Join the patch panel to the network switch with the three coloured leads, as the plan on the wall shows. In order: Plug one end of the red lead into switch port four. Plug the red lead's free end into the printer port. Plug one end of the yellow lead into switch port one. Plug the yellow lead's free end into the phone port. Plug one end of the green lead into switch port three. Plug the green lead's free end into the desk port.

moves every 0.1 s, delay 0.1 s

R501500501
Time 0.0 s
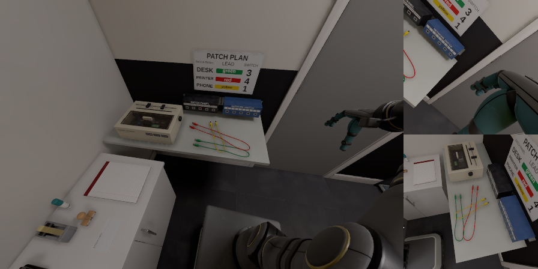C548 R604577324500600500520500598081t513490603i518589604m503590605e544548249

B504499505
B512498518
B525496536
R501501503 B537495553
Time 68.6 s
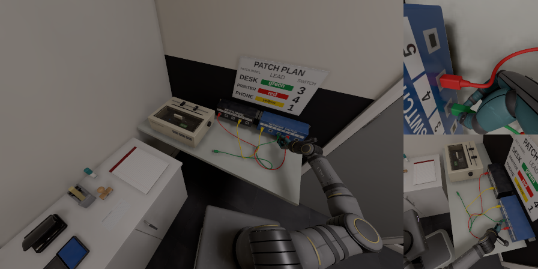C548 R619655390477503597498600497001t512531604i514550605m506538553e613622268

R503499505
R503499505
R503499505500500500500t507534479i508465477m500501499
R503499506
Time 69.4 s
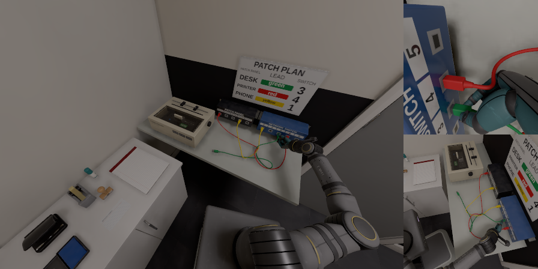C548 R620655391477503597497600496000t510533603i513550605m506538552e613622270

R504499509
R503499509
R503498509
R503498508
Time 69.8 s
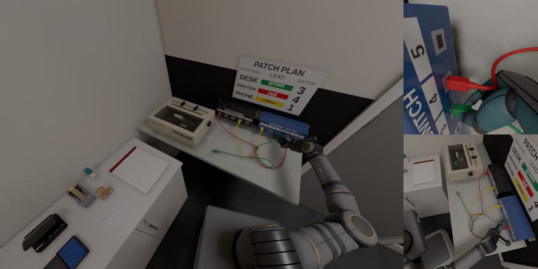C548 R621655392477503597497600496000t510533603i513550605m506538552e612622271

R504498508
hold
hold
hold
R501499505
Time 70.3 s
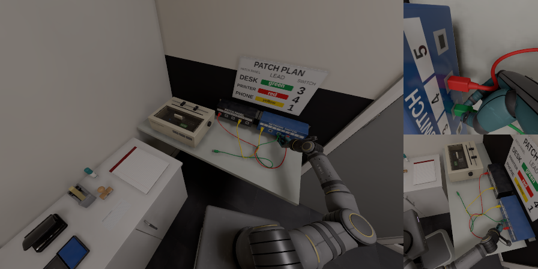C548 R621655393477503597497600496000t508533602i513550605m506538552e612622272

R500500502
R499500500
R498500499t508533481
Rt507525488i506472485m500499502
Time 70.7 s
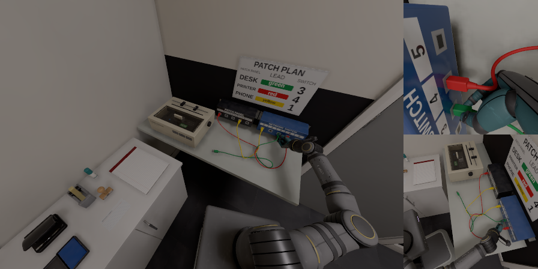C548 R621655392477503597497600496000t510533603i513550605m506538552e612622270

R499500501t504506498i502490496m500499503
Rt503493501i500504500m500499508
Rt502491501i499506500m500499505
Rt503491501i499506500
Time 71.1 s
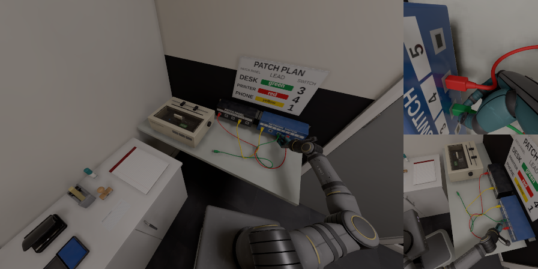C548 R620655392477503597498600497003t512529604i514552605m506537558e612622270

Rt501494501i499505501m500500502
Rt500498500
Rt499500500
Rm499500502
Rt500501500
R501499498i500499499 B501501500
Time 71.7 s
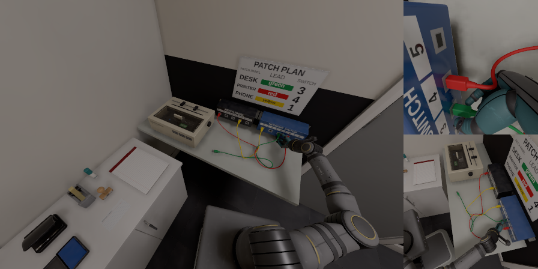C548 R620655392477503597498600497012t513522604i512558606m505536561e612622270

R501499496i500498499m500500501 B503501500
R502500494 B506502500
R502500492 B508503500
R503500489i500499500 B510505500
